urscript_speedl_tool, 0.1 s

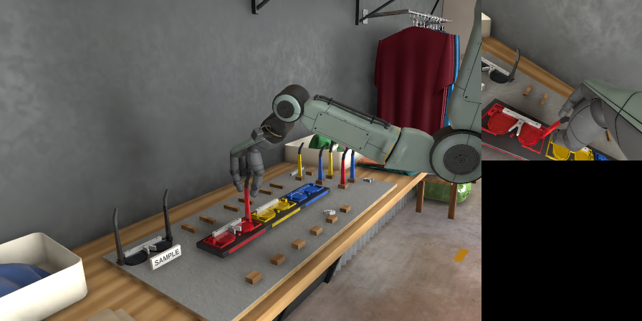R 0 311 879, -5 100 2, -68 -5 74, 15, tips 19 32 149, 21 80 150, 8 52 83, -13 50 76. Base. Camera 436, -1 26 97, 100 5 0

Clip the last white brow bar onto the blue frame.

speedl(in_tool([-0.002, -0.006, -0.060, 0.00, 0.00, 0.00]), a=5)
rq_move(213)
set_thumb([-0.002, -0.029, 0.000])
set_index([-0.009, 0.031, 0.000])
set_middle([0.000, 0.000, 0.000])
set_ring([0.000, 0.000, 0.000])
set_base([0.000, 0.000, 0.00])
